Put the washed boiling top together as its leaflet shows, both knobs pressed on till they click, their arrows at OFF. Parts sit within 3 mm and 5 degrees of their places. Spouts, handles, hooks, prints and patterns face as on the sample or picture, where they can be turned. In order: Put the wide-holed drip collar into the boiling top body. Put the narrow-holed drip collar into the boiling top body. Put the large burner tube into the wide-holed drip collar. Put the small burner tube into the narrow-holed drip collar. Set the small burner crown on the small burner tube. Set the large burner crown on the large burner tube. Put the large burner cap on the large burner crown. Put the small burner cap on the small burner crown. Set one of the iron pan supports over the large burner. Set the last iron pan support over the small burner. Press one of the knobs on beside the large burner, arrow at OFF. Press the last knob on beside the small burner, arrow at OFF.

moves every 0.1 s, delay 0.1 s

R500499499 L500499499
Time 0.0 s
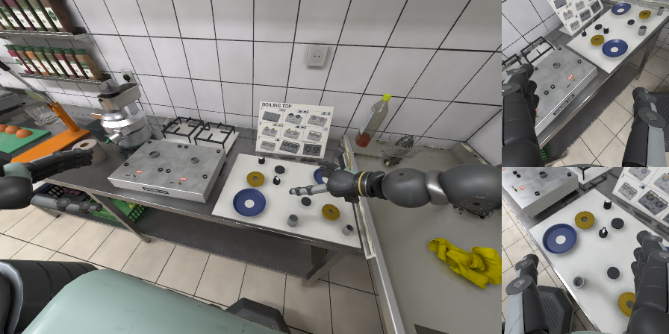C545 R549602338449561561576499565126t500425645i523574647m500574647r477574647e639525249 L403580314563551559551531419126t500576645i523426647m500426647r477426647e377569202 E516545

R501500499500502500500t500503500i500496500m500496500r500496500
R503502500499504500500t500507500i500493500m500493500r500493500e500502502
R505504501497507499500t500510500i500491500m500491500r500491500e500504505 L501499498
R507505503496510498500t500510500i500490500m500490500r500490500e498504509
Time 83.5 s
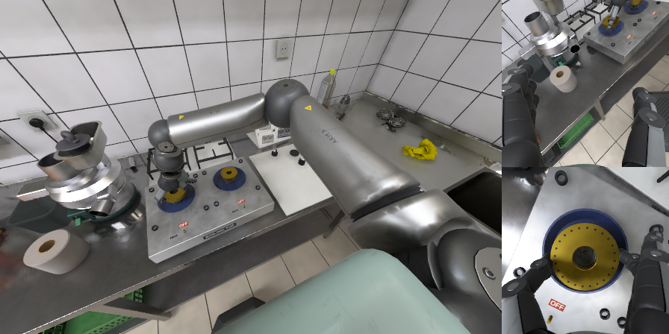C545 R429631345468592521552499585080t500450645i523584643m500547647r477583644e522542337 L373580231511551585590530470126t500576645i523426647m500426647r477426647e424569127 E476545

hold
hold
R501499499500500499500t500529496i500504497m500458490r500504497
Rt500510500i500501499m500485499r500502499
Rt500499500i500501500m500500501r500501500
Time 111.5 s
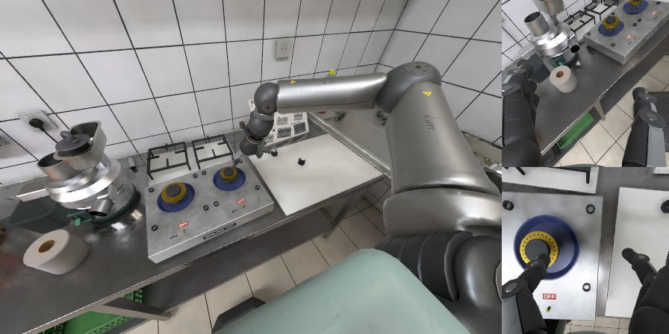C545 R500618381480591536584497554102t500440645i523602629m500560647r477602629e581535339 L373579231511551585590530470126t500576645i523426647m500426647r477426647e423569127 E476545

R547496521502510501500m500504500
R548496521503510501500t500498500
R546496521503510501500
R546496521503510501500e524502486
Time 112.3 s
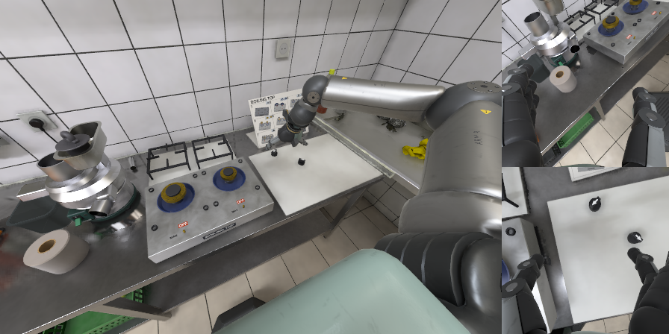C545 R538615400490588547596497527115t500433645i523602629m500565647r477602629e607540328 L373579231511551585590530470126t500576645i523426647m500426647r477426647e423569127 E476545

R510498503501502500500
hold
R500499499
hold
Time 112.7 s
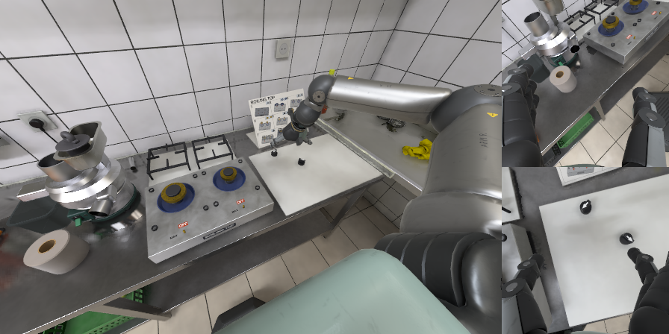C545 R541614402490587547597497526115t500433645i523602629m500565647r477602629e608541327 L373579231511551585590531470126t500576645i523426647m500426647r477426647e423569127 E476545

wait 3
R500499499
hold
hold
R500500499
Rt500499500i500498502m500501500r500498502
Rt500497500i500490508m500504500r500490508
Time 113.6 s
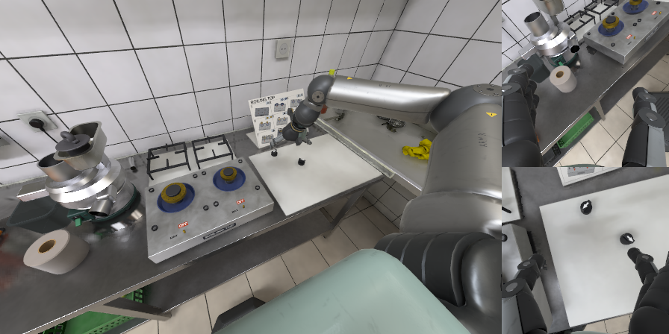C545 R540615402491587547597497525115t500433645i523602629m500566647r477602630e608541327 L373579231511551585590531470126t500576645i523426647m500426647r477426647e423569127 E476545

Rt500494501i500480514m500506500r500480514
Rt500493500i500476515m500507500r500479513
Rt500495500i500481510r500481510
hold
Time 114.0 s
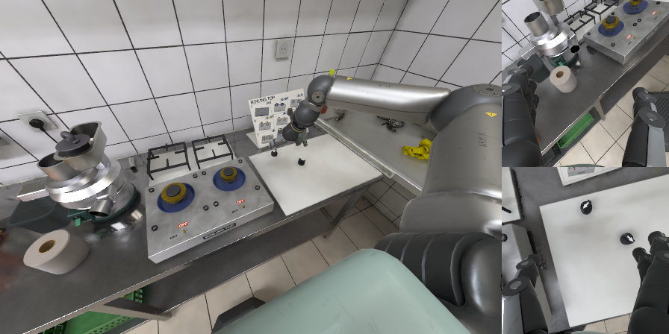C545 R540615402491587547597497526126t500426645i523581644m500573647r477582643e608541327 L373579231511551585590531470126t500576645i523426647m500426647r477426647e423569127 E476545

hold
hold
Rr500499500
B501501505
B502502516
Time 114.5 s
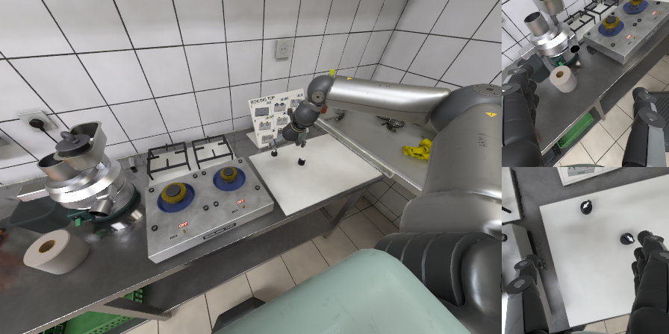C545 R540615402491587547597497525126t500424645i523574646m500574647r477574647e607541328 L373579231511551585590531470126t500576645i523426647m500426647r477426647e423569127 E476545

B504503530
B506504543
B508505552
B509506561
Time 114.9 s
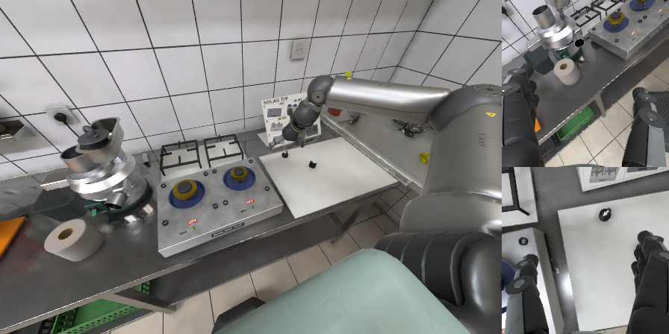C545 R540615402490587547597497526126t500425645i523574646m500574647r477574647e604541330 L372579231511551585590531470126t500576645i523426647m500426647r477426647e424569126 E476545

B510507568
B510507572
B511507574
B510507572
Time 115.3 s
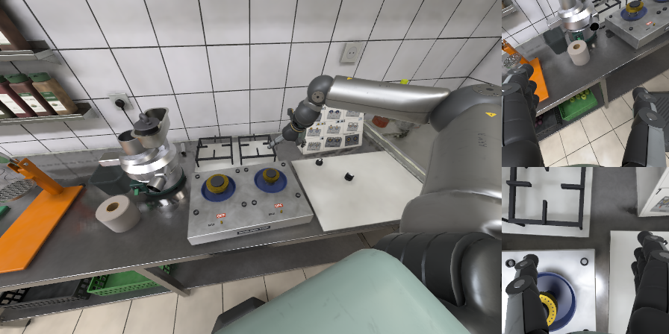C545 R540615402490588547597497526126t500425645i523574646m500574647r477574647e607541327 L373579231511551585590531470126t500576645i523426647m500426647r477426647e423569127 E476545

B510507569
B509507565
B508506556
B506504546
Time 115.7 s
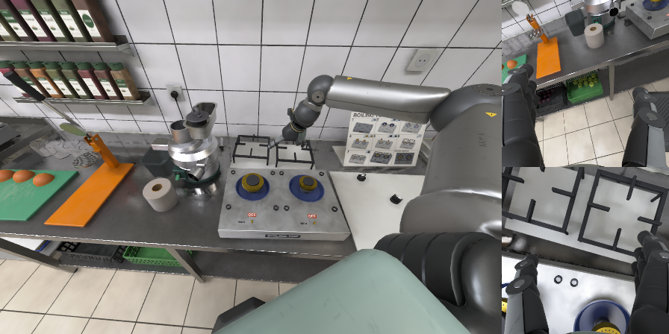C545 R540615401491588547597497525126t500425645i523574646m500574647r477574647e608541327 L373579231511551585590530470126t500576645i523426647m500426647r477426647e423569127 E476545

B505503533
B503502520
B501501507
hold
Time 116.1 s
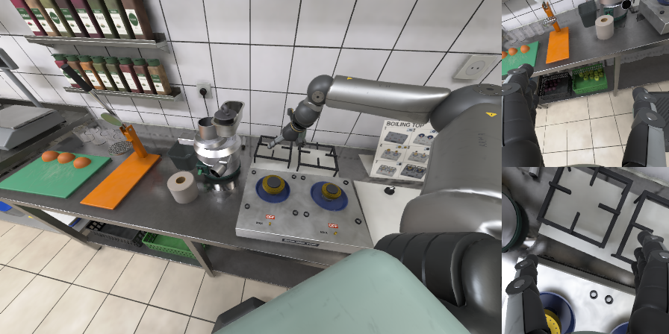C545 R540615401491588547597496525126t500425645i523574646m500574647r477574647e608541327 L373579231511551585590530470126t500576645i523426647m500426647r477426647e423569127 E476545

hold
hold
hold
R501500500i500499500
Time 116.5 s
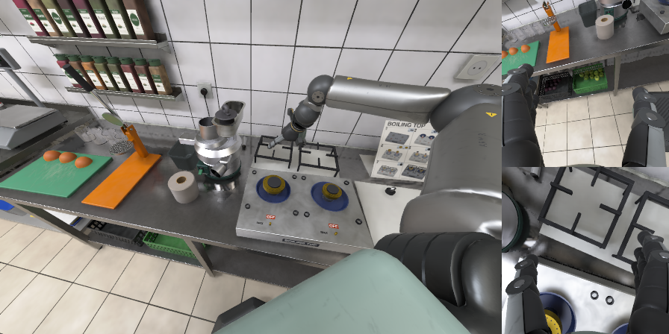C545 R540615402491587548597497525126t500425645i523574646m500574647r477574647e607541327 L373579231511551585590531470126t500576645i523426647m500426647r477426647e423569127 E476545

R507501502500501500500t500504500i500496500m500496500r500496500
R515502506500503500500t500505500i500495500m500495500r500495500
R526505511500506500500i500495500m500496500r500495500
R534507515500507500500t500503500i500495500m500496500r500496500
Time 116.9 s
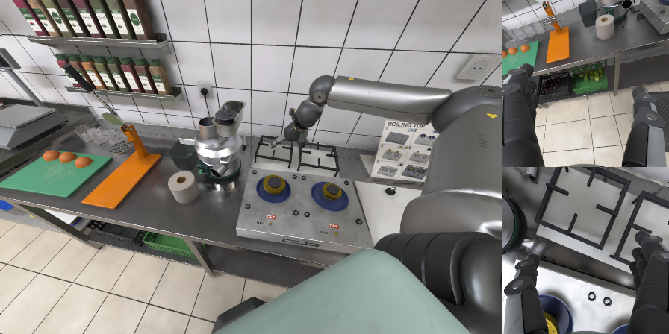C545 R543615403492588548597497524124t500428645i523570647m500570647r477570647e609541327 L373579231511551585590530470126t500576645i523426647m500426647r477426647e423569127 E476545

R541509518500509500500t500503500m500496500r500497500
R546510521500510500500t500503501m500499500r500499500
R547510521500510500500t500511502i500495501m500495501r500495501
R547510521501510500500t500501500i500501500m500500499r500500499
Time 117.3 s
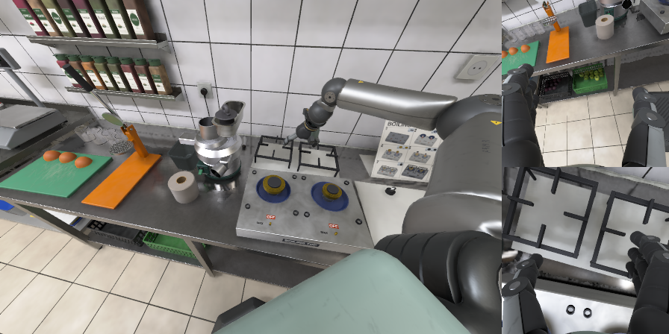C545 R563620413499588548600497509116t500432646i523565647m500566647r477566647e612545324 L373579231511551585590531470126t500576645i523426647m500426647r477426647e423569127 E476545

R547510522501510500500t500503500i500498500m500498500r500498500e502502498
R546510521500510500500t500497498i500502499m500502499r500502499
R546509521500510500500
R547510521500510499500i500502500
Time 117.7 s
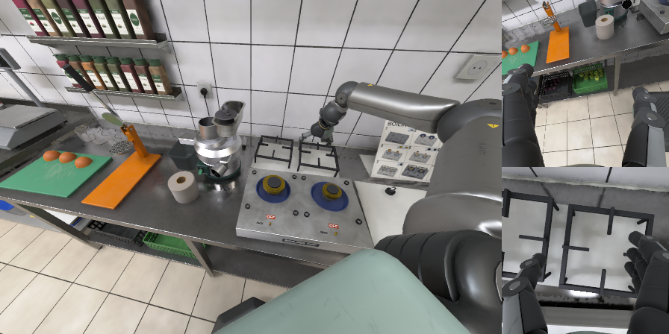C545 R580624422504588548600497496111t500435646i523564647m500564647r477564647e612546324 L373579231511551585590531470126t500576645i523426647m500426647r477426647e423569127 E476545

R542509519501509499500
R534507516501508500500t500499500
R526505512501506500500
R516502507500504500500
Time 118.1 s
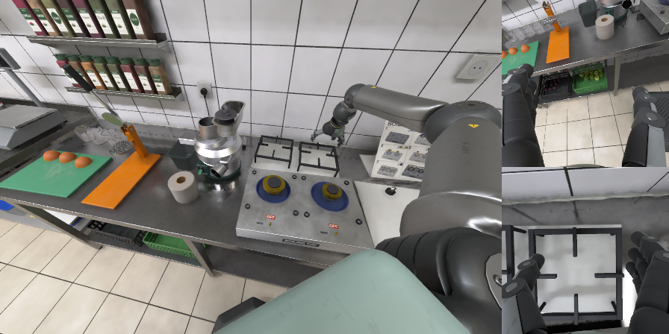C545 R600629432511588546598497481115t500433645i523566647m500566647r477565646e608549328 L373579231511551585590531470126t500576645i523426647m500426647r477426647e423569127 E476545

R508500502
hold
hold
hold
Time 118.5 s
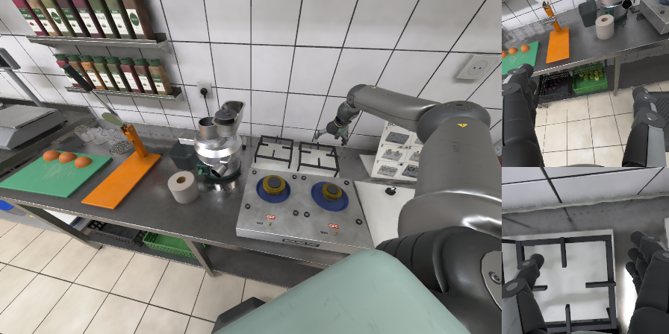C545 R603630433513588546598497479115t500433645i523566647m500566647r477565646e607549329 L373579231511551585590531470126t500576645i523426647m500426647r477426647e423569127 E476545

R500507498501500499500
R500515496
R501521495500501500500
R501524496500501500500
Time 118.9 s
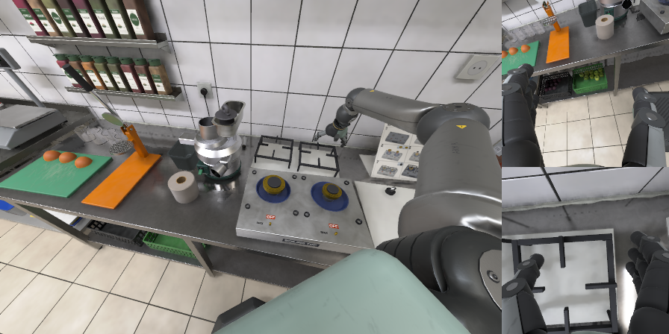C545 R603634432513588546598497478115t500433645i523566647m500566647r477565646e608551329 L373579231511551585590531470126t500576645i523426647m500426647r477426647e423569127 E476545

R501524497
R501522498
R500517499
R499511499
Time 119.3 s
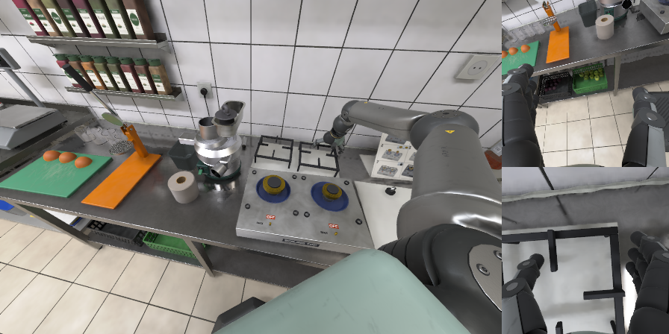C545 R604644432514588546597496478115t500433645i523566647m500566647r477565646e607555329 L373579231511551585590531470126t500576645i523426647m500426647r477426647e423569127 E476545

R499505499
hold
R500499499
hold
Rt500502500i500499500m500498500r500498500
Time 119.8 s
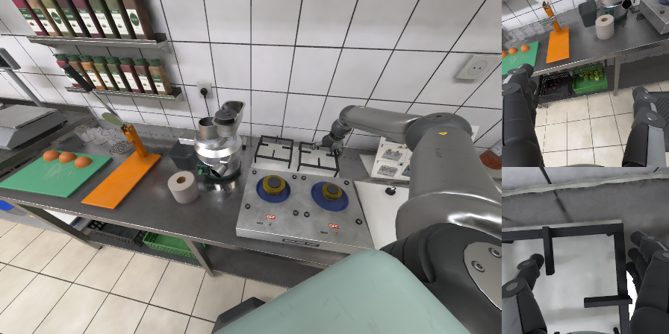C545 R604647432514588546597496478115t500433645i523566647m500566647r477565646e606556330 L373579231511551585590531470126t500576645i523426647m500426647r477426647e423569127 E476545

R501499499t500506500i500495500m500494500r500494500
Rt500509500i500492500m500491500r500491500
Rt500510500i500490500m500490500r500490500
Rt500508500i500489500m500490500r500489500
Rt500506500i500489500m500501500r500489500
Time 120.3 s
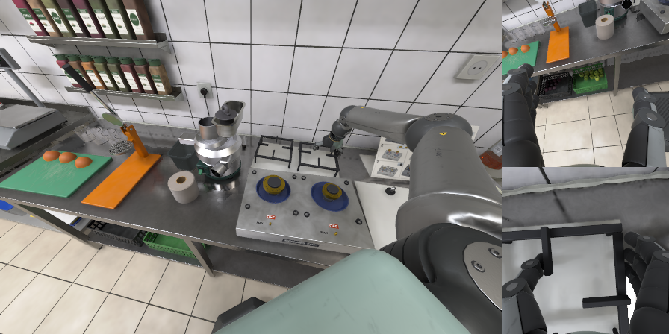C545 R604647432514588546597496478097t500442645i523556647m500557646r477556646e606556330 L373579231511551585590531470126t500576645i523426647m500426647r477426647e423569127 E476545

Rt500501501i500499500m500496501r500497501
Rt500516502i500494501m500489501r500491501
Rt500531500i500486501m500481501r500484501
Rt500536498i500483500m500480500r500481500
R500498499t500537496i500480499m500476499r500477499
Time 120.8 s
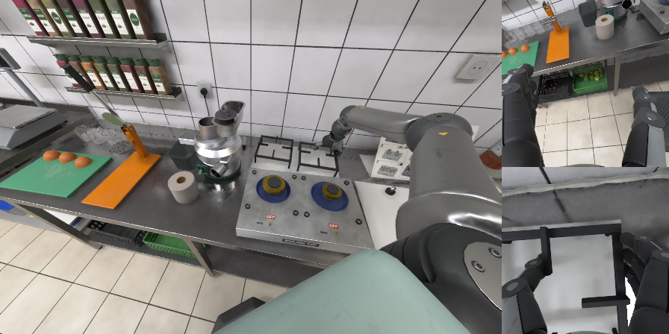C545 R604647432514588546597496478094t500444646i523552647m500556647r477554646e606556330 L373579231511551585590531470126t500576645i523426647m500426647r477426647e423569127 E476545

R501494499m500475499r500476499
R501490499499500501500i500484500
R500483499498500501500r500475499
R498478499497500502500
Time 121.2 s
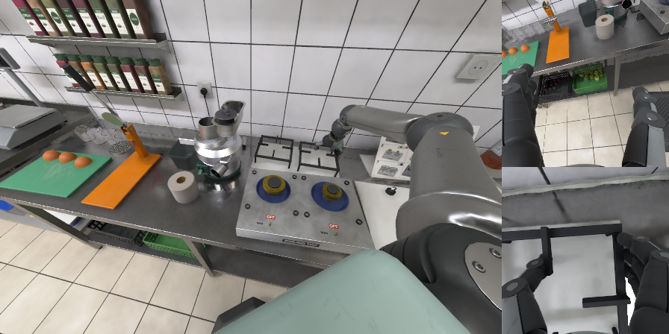C545 R604646432514588546597495478094t500445645i523549646m500556647r477554647e606555329 L373579231511551585590531470126t500576645i523426647m500426647r477426647e423569126 E476545

R498480499497500502500
R499482498497500502500
hold
hold
